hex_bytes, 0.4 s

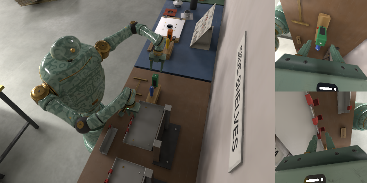R -112 1033 601, 1 100 0, -94 1 33, 28. L 59 1006 953, -11 95 -29, 94 1 -33, 64. Base. Camera 1273, -6 80 60, 100 7 0

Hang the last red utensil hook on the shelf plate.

89BB748578138017FEBE48008008008008008006BB800800800
